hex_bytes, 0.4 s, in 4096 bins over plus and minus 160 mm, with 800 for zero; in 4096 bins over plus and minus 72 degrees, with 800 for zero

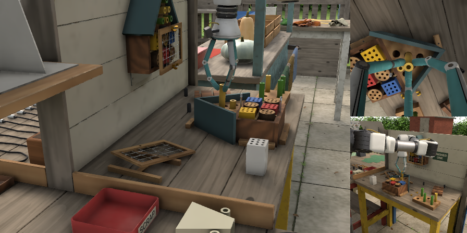R 135 319 1150, -3 100 0, -29 -1 96, 14, tips 0 -14 198, 11 7 199, -11 6 199. Base. Camera 1310, -1 34 94, 100 2 0

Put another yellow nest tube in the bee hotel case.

7F57F6880800800800FFF80080080080F7FF8068058107F5800800800
